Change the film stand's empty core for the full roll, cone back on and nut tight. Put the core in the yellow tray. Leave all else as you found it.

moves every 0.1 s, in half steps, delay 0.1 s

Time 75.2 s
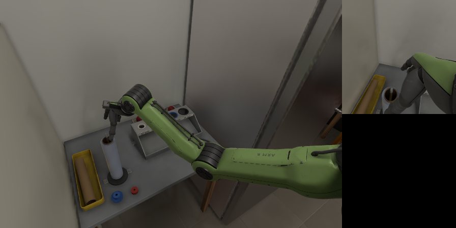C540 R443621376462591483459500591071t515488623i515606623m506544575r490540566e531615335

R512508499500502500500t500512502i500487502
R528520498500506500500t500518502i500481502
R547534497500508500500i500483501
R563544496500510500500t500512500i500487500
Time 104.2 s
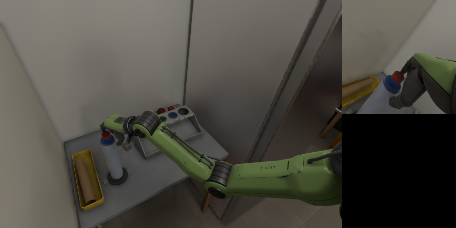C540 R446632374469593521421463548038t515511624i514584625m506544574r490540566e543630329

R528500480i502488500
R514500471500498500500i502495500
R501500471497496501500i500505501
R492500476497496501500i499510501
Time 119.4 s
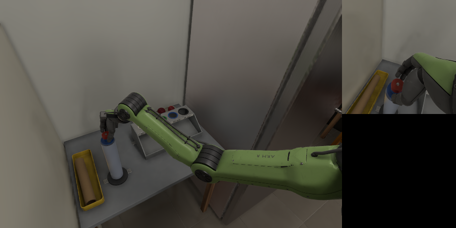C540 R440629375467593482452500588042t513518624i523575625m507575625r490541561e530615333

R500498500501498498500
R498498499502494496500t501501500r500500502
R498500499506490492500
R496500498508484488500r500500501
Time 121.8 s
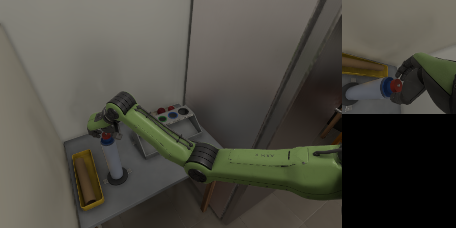C540 R440629374502593536400500507040t515520624i523574625m506574625r490540566e524610330

hold
Rt500504500i500496500m500497501
Rt500505500i500495500m500496501
Rt500505500i500495500m500495500
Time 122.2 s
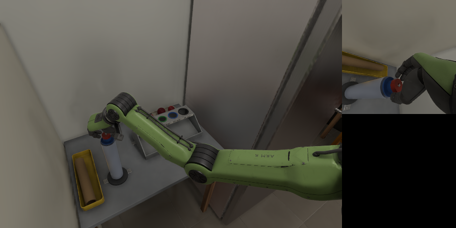C540 R440629374502593538400500506034t515522624i523571625m506572626r490540566e524610330

Rt500505500i500495500m500494500
Rt500504500i500495500m500494500
Rt500499500i500494500m500495500
Rt500505499i500497499m500497499
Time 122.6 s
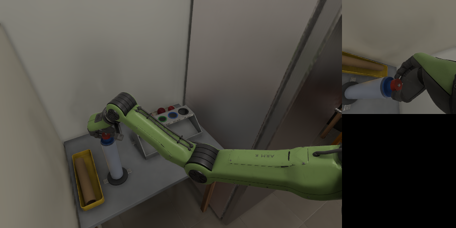C540 R439629374502593538400500506028t515524625i524567626m506566626r490540566e524610330

Rt502521494i499490497m499491496r500500498
Rt504535486i498484494m499485493r500500497
Rt505539483i497481493m499483492
Rt505538483i497480493m500482492r500500497
R500498500497504501500r500500497
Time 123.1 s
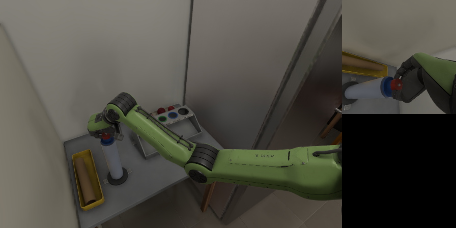C540 R440629374502593537400500506023t515527624i524566625m506565625r490540564e524610330

R500498500493508501500
R499498502488512501500r500500497
R499498502486518502500
R499498502483522503500
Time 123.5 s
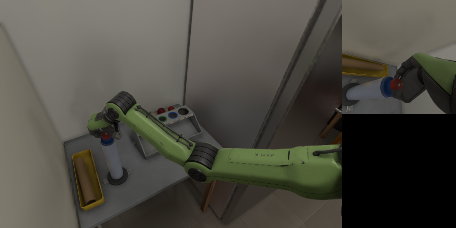C540 R440629374503594533401500511023t514527624i524566625m507565625r490540560e524609330

R498498504480526503500m498482492r500501498
R500498504479528505500
R502498505481528506500t510538483r500501498
R502498505481528506500
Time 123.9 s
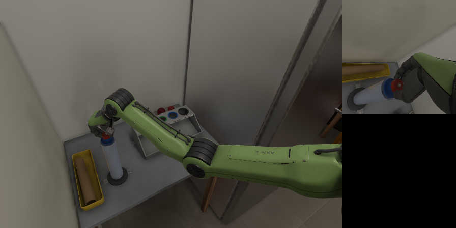C540 R439629374505599516405499532022t509527624i524564625m507565625r490541557e523606332

R502498505480530508500t514538483r500501499
R504498506482530509500
R504498506482530509500t517538483i497484494r500501499
R504498506484530510500t519538483m498481492
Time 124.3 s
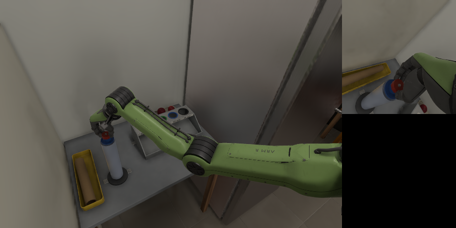C540 R439629374501600502414499551021t506528623i524563625m507566625r490542556e523606333

R505498507483530512500
R506498505485530512500t521539482
R504498504484530514500t522538482i496483493
R503498504487528513500
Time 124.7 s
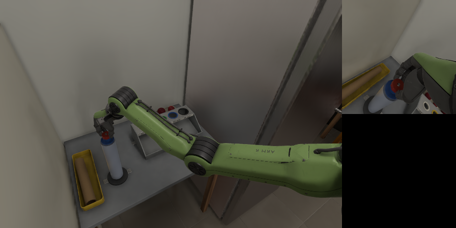C540 R440629374491599491427499568020t506529623i525564625m505565625r490543556e525608333

R503498504489522512500t523537482i495481492
R503498504491518509500
R501500503495512506500
R501500503496508503500
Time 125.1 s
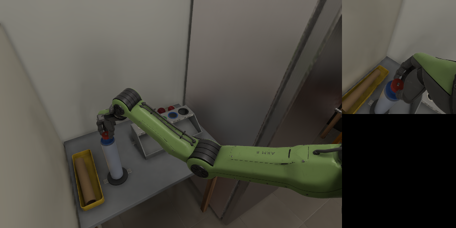C540 R440629374482597486437500578020t506530623i525565625m505565625r490543556e526610333

R501498503499504502500t524537482i496479491
hold
hold
R499500502498506504500
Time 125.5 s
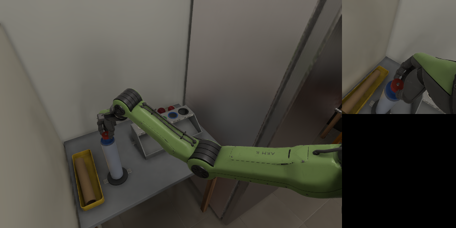C540 R440629374481597486438500579020t506530623i525565625m505565625r490543556e526611333

R501500503497508505500i495478490
R502500501494512508500
R501500503493516510500
R501500503492516512500
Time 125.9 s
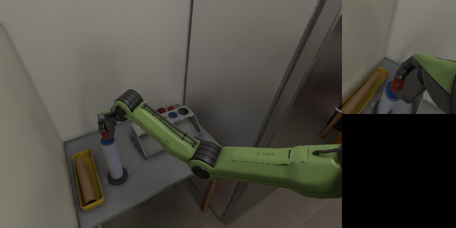C540 R440629374477596484443500582020t506530623i524565625m504565625r490543556e528612333

R502500501492516512500
R501500503495514511500
R503500504496510507500
hold
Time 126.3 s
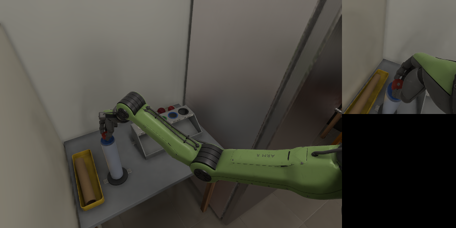C540 R440629374468593482451499587022t514528624i524565625m504566624r490543556e529615333

hold
R503500504498506504500
R504500504496510507500
R505500503494514512500
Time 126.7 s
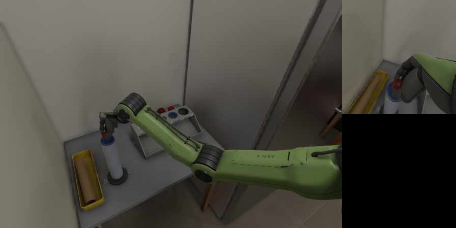C540 R440629374466592482452499588023t514528624i524565625m504566624r490543556e530616333

R505500503492518516500t515538482i496478491
R507500504492518516500
R507502504492516516500
R504502502493514514500i499478492m501482493
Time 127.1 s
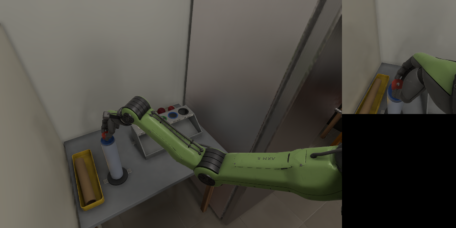C540 R440629374456588482460499592023t515528624i521566625m505566624r490543556e533619332

R504502502494510508500
R501500503496506504500
Ri497477491m499481492
hold
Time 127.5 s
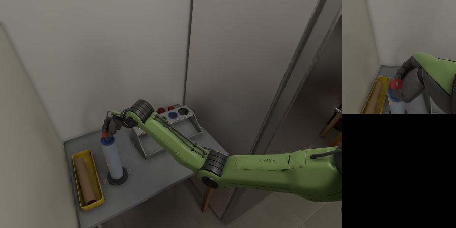C540 R441629374449584482466500594024t515528624i523566626m507566625r490543556e535621332

hold
R498500499500500500500
hold
hold
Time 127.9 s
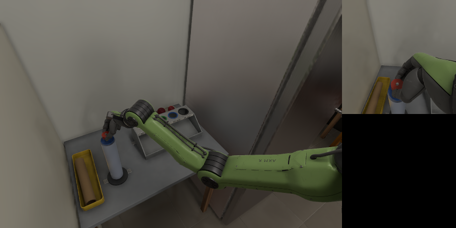C540 R440629374449584482466499594024t515528624i521567626m506566625r490543556e535621332

hold
Rt510524492i500486496m499488496
Rt502504499i500498499m500498499
Rt500499500i500501500m500501500
Rt501498500i499503500m500502500
Rt502497500i499503500m500503500
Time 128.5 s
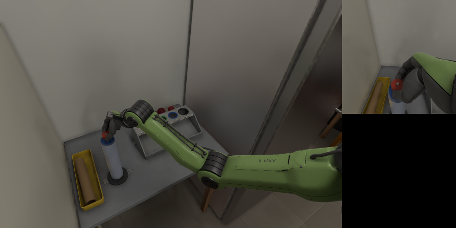C540 R440629374449584482466500594028t513525624i521569626m506568625r490543556e535621332

R500502500t502493500i500506500m500505500r500499502
Rt501492500i501506500m501509500r500499505
R502500501t500495500i502504499m501506500r500499506
R502500501m500502500r500499506
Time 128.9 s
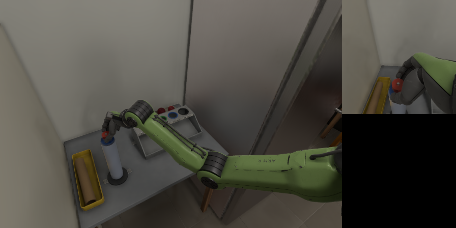C540 R440629374449584482466500594041t515519624i521575626m506575625r490542559e535621332

Ri502500500r500499505
Rr500499504
Rt500501500
hold
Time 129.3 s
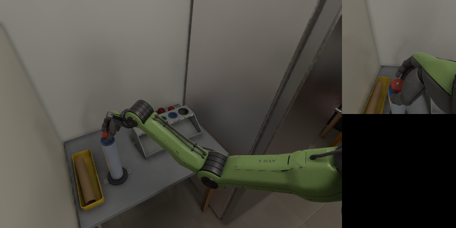C540 R440629374449584482466500594042t515518624i524575625m506576625r490540566e535621332

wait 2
R500490500502498496500t500497500i500503500m500503500
R504476502504496493500t500488500i500512500m500511500
R507462504505492487500t500486500i500514500m500513500
R514454503506490483500
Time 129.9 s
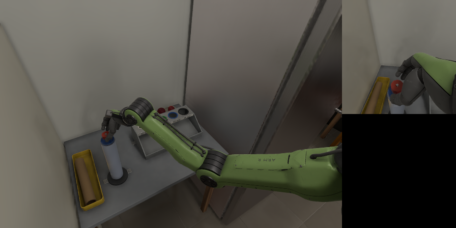C540 R441627375451585482465500594049t515515624i524579626m506579625r490540566e534620333

R542456497505496487500t500495500
R571464489504504493500
R587474483502508496500
R589482480499512497500
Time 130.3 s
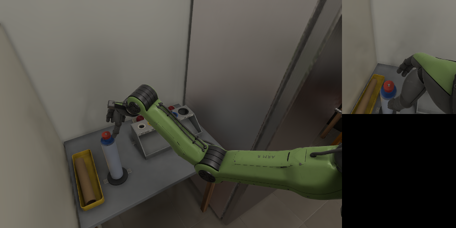C540 R452617374460590485463499593070t515504624i524589626m506589625r490540566e537621335

R579488482499512497500
R566490484498510499500
R548494489500508500500
R531498491500506500500
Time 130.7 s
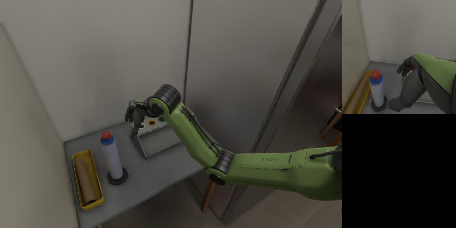C540 R468614370459590488471500596070t515504624i524589626m506589625r490540566e544626337

R516498495
hold
hold
hold
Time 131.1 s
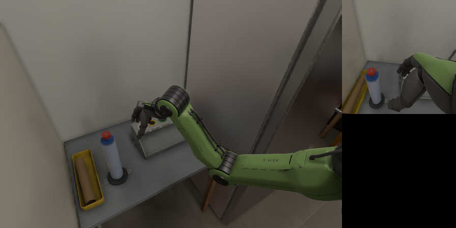C540 R471614369459590489473499596070t515504624i524589626m506589625r490540566e545627337

hold
hold
hold
hold
